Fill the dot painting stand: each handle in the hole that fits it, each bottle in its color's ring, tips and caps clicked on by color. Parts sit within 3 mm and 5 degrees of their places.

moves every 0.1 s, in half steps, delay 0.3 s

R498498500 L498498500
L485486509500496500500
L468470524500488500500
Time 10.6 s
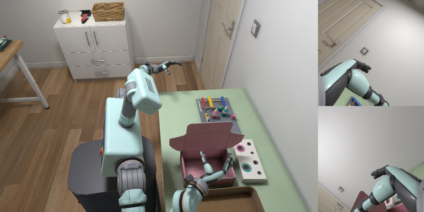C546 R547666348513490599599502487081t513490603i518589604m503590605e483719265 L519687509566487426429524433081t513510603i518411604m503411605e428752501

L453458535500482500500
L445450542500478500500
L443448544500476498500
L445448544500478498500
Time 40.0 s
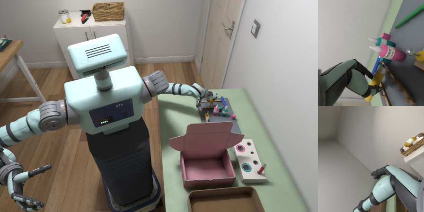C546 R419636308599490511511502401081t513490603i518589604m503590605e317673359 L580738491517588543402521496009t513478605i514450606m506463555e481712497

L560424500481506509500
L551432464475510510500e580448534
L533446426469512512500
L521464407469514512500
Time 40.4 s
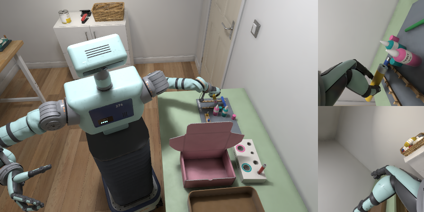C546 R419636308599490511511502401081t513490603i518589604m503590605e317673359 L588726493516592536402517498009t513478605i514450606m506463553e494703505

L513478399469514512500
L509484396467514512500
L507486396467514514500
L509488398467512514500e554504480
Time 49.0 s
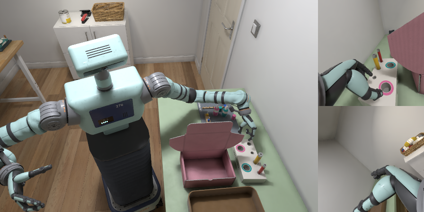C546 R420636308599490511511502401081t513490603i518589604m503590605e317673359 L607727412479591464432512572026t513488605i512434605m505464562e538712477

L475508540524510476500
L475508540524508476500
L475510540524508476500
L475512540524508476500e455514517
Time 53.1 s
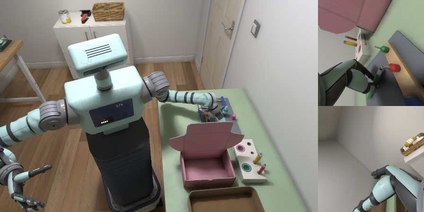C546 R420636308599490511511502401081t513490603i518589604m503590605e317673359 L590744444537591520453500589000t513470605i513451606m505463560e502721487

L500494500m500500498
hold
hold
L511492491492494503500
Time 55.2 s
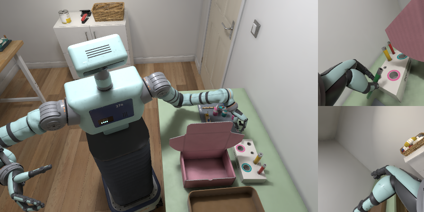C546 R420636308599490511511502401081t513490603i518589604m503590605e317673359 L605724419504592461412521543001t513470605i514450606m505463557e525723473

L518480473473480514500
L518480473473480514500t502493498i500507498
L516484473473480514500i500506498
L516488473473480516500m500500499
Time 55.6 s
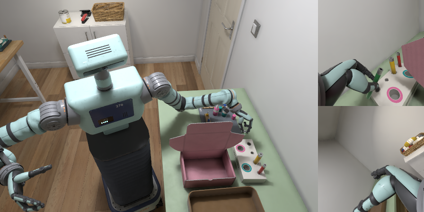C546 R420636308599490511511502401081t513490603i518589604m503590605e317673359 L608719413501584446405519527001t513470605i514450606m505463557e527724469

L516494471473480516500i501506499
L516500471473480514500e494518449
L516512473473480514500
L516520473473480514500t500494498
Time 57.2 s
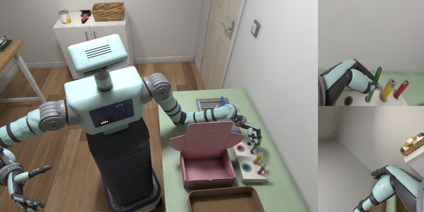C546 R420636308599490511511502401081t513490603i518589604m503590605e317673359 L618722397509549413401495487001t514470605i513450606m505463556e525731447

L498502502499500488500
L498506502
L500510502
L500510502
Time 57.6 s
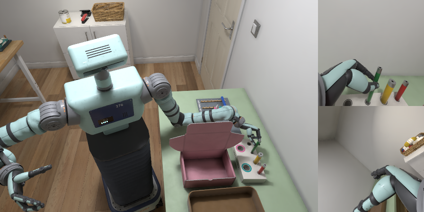C546 R420636308599490511511502401081t513490603i518589604m503590605e317673359 L618722397514547413401505487001t514470605i513450606m505463556e522732446

L500508502
L500508502
L500506502
hold
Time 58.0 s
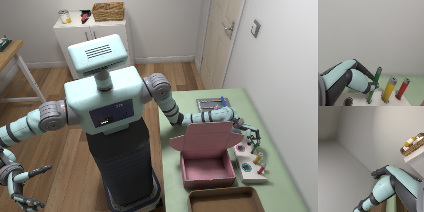C546 R420636308599490511511502401081t513490603i518589604m503590605e317673359 L618725397514546413401506487001t514470605i513450606m505463556e521733446

hold
Lt499494499i501507498
hold
hold
hold
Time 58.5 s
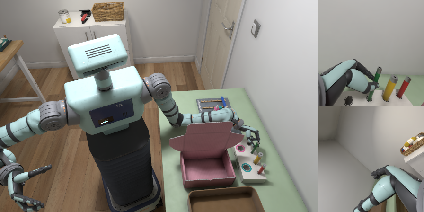C546 R420636308599490511511502401081t513490603i518589604m503590605e317673359 L618726397514546413401506487001t514470605i513450606m505463556e520733446

L498496502
hold
hold
hold
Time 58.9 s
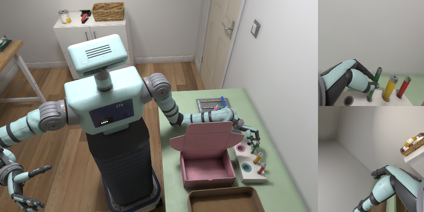C546 R420636308599490511511502401081t513490603i518589604m503590605e317673359 L618726397514547413401506487001t513470605i513450606m505463556e520733446

L500506502500500502500
L500514502498500504500
L500520502
L500520502
L500516502e495502492
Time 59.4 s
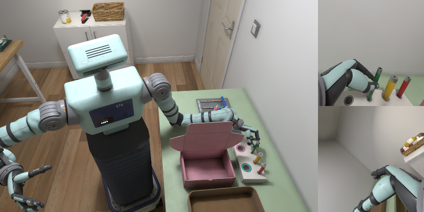C546 R420636308599490511511502401081t513490603i518589604m503590605e317673359 L617727397514547413401506487001t513470605i513450606m505463556e520733446

L500510502
hold
hold
hold
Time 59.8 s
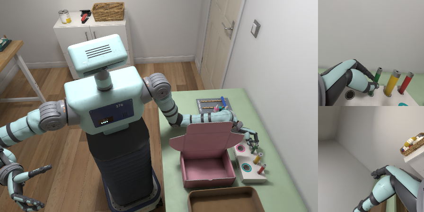C546 R420636308599490511511502401081t513490603i518589604m503590605e317673359 L618731397513546412401504487001t513470605i513450606m505463556e519733446

L500498502t500497499i501503499
Lt501500500i500501500
L500500502t500501500i500499500
Lt500502500i500498500
Lt499502500i499498500
Lt499503500i499497500
Lt499508499i499493499m500500502
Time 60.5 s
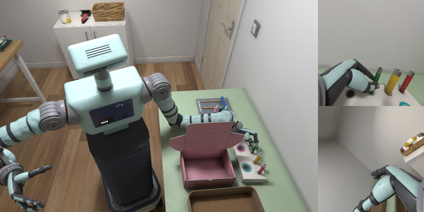C546 R420636308599490511511502401081t513490603i518589604m503590605e317673359 L618732397513546412401504487003t513471605i513449606m505463556e519733445

Lt500512499i500489499m500499503
Lt500515499i500485499m500499503
Lt500513500m500499503
Lt500508500m500501504
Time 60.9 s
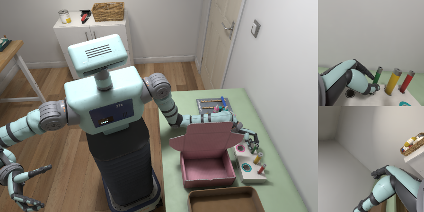C546 R420636308599490511511502401081t513490603i518589604m503590605e317673359 L618733397513546412401504487010t513476605i513445606m505463557e519733445

hold
hold
hold
L500496502
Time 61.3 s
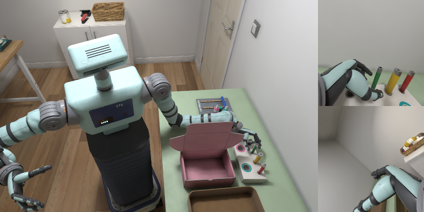C546 R420636308599490511511502401081t513490603i518589604m503590605e317673359 L618733397513546412401504487030t512490605i513431605m505463561e519733445

L500494502
L498482506
L497460512
L496442526504500500500
L493434544510500503500
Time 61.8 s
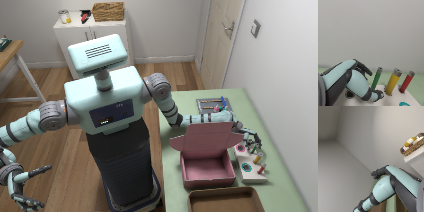C546 R420636308599490511511502401081t513490603i518589604m503590605e317673359 L618732397513546412401504487030t513490605i512431605m505464562e519733446

L490446561520500503500e522484552
L488468579530502502500e517480563
L488482585534502502500
L488488587536502505500
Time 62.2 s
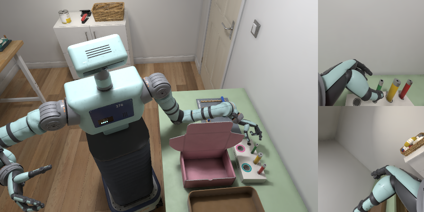C546 R420636308599490511511502401081t513490603i518589604m503590605e317673359 L616720405513551415401504487031t513490605i513431605m505464562e522732451

L488492585536502505500
L488492585536502505500
L488492583538502503500e502466560
L488492583538500503500e500466554
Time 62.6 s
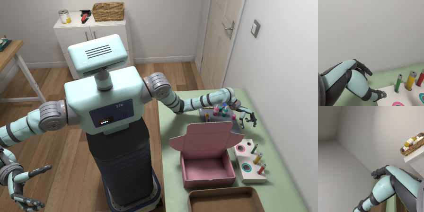C546 R420636308599490511511502401081t513490603i518589604m503590605e317673359 L613718426510574434401504489031t513490605i513431605m505464562e524725471

L488492583536500505500e496464552
L488494583538502505500e494464550
L488494583538502505500
L488494583538500505500
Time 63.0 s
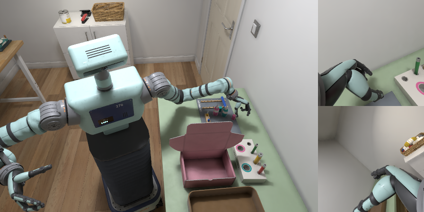C546 R420636308599490511511502401081t513490603i518589604m503590605e317673359 L611717443508588454401505491031t513490605i513431605m505464562e524719480

L486494581536500505500
L486494581536502503500e486472533
L488496581538502503500e486478527
L488500579538500505500
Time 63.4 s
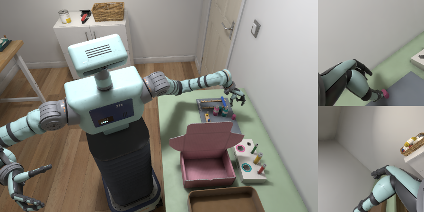C546 R420636308599490511511502401081t513490603i518589604m503590605e317673359 L608717462504598481400503493031t513490605i513431605m505464562e522711491

L489510573538500505500
L489524565538500503500
L490542553536500503500
L493560538534500504500
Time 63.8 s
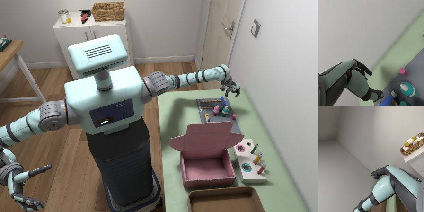C546 R420636308599490511511502401081t513490603i518589604m503590605e317673359 L605717481501600509400502495031t513490605i513431605m505464562e519705498

L496568522530500504500
L499564508522502502500
L500544500512502501500
L500518498
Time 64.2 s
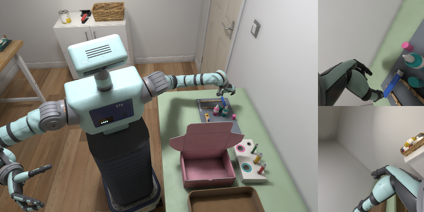C546 R420636308599490511511502401081t513490603i518589604m503590605e317673359 L603728492498594535400500495031t513490605i513431605m505464562e514706499

L498502500
hold
hold
L500510500t500494500i500505500
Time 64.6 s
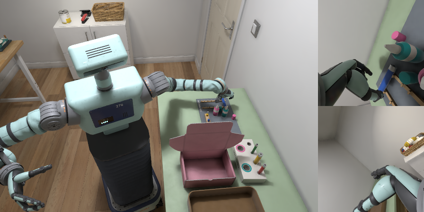C546 R420636308599490511511502401081t513490603i518589604m503590605e317673359 L603736493498591542400500496031t513490605i513431605m505464562e512709497

L500524500
L500530498i500505500
L500528498t500496500i500505500
L500522500t500496500i500505500
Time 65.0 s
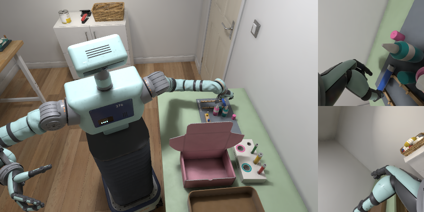C546 R420636308599490511511502401081t513490603i518589604m503590605e317673359 L603739493498591542400500496025t513487605i513434605m505464562e512710497

L500516500t500496500i500505500
L500510500t500496500i500505500
L500506500t500495500i500504500
Lt500495500i500505500
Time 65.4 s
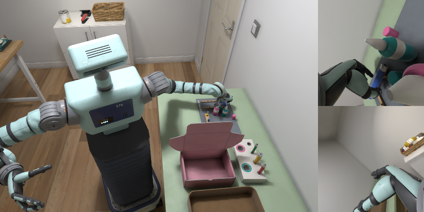C546 R420636308599490511511502401081t513490603i518589604m503590605e317673359 L603744493498591542400500496018t513483605i513440605m505464562e511712496

Lt500495500i500505500
Lt500495500i500505500
Lt500495500i501505500
Lt500495500i501505500
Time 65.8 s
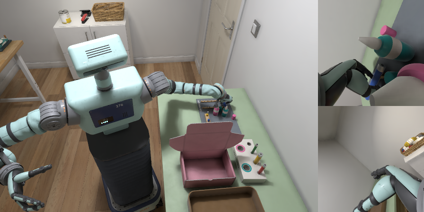C546 R420636308599490511511502401081t513490603i518589604m503590605e317673359 L603746492498591542400500496012t513478605i513444605m505464562e511712495

Lt500498499i500502499
L498492500t500494498i500506498m500500499
L498486500t500490496i501510496m500500497
L500476502t501489497i502511497
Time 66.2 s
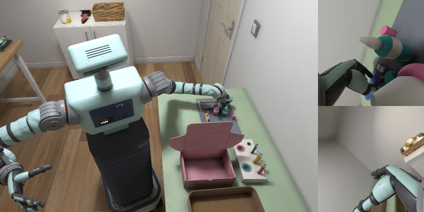C546 R420636308599490511511502401081t513490603i518589604m503590605e317673359 L603745492498591542400500496007t513475605i513447606m505464562e511712495

L500470502m500500497
L500470500m500500497
L500474500
L500484500502500500500m500500497
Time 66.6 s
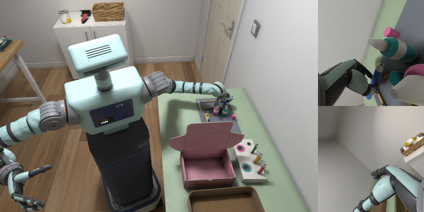C546 R420636308599490511511502401081t513490603i518589604m503590605e317673359 L603742493498591542400500496005t513474604i513448605m505464560e511711496

L500492500
hold
Lm500500498
L500494500498500500500
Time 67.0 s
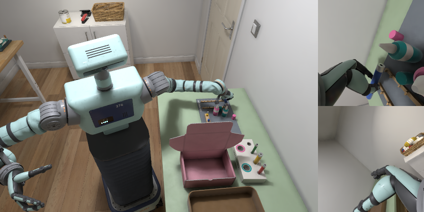C546 R420636308599490511511502401081t513490603i518589604m503590605e317673359 L603738493498591542400500496005t513474604i513448605m505463557e512710497

L500472496492500499500
L501450488484500501500m500499498
L506446470476500500500
L509452455468502500500
L510466443464502501500
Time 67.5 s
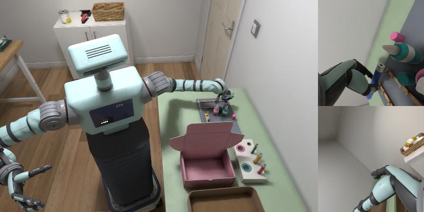C546 R420636308599490511511502401081t513490603i518589604m503590605e317673359 L603736492498592540400500496005t513474604i513448605m505463554e512709497

L513474437464500501500
L513480437466500502500
L513484437466502502500
L511484435464502499500e520514475
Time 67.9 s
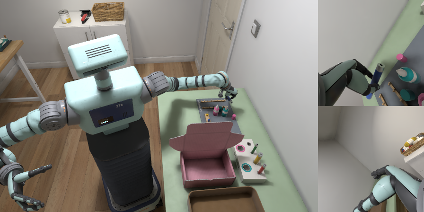C546 R420636308599490511511502401081t513490603i518589604m503590605e317673359 L605726482498598518400499497006t513474604i513448605m505462553e517708496

L511484435464500499500e518518473
L513484435464502501500e518514473
L513484437464502501500e518514473
L511484437464500499500
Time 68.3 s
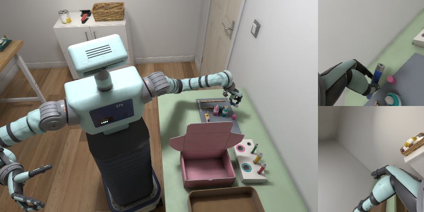C546 R420636308599490511511502401081t513490603i518589604m503590605e317673359 L608723467498600492400498498006t513474604i513448605m505462553e522710492

L511484435464500499500
L513484435464502499500
L513486435464502499500
L511488437464502499500t502490497e509526455
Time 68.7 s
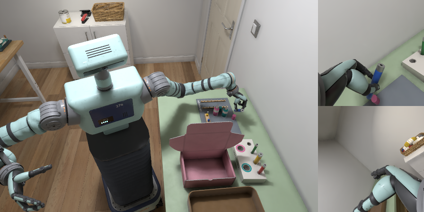C546 R420636308599490511511502401081t513490603i518589604m503590605e317673359 L611719449497592462400497500006t513474604i513448605m505462553e527714485

L511490435464502501500e508528448
L511496435464500501500
L511504435464500499500
L511516435464502499500
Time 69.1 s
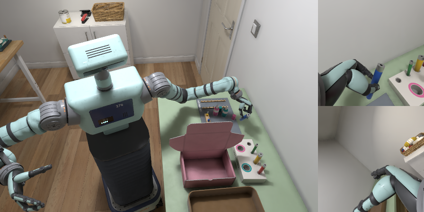C546 R420636308599490511511502401081t513490603i518589604m503590605e317673359 L614717435497581441400497502006t513474604i513448605m505462553e529717478

L511528437466502500500
L508536448474500500500e487530437
L505536464482500501500
L503522482490500499500
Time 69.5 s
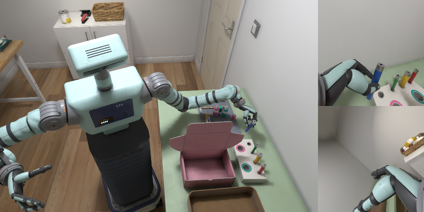C546 R420636308599490511511502401081t513490603i518589604m503590605e317673359 L616718420495561421400497504006t514474604i513448605m505462553e530723466

hold
hold
hold
L498504502498500496500
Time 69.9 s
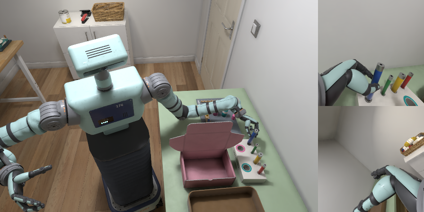C546 R420636308599490511511502401081t513490603i518589604m503590605e317673359 L618725411495549413400498505006t514474604i513448605m505462553e528728456

L498510500499500492500
L498510500
L500508502
L500506502
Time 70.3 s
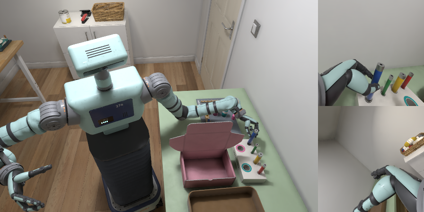C546 R420636308599490511511502401081t513490603i518589604m503590605e317673359 L618725411496549413400499505006t514474604i513448605m505462553e527728456

L500506502
hold
L498498502
hold
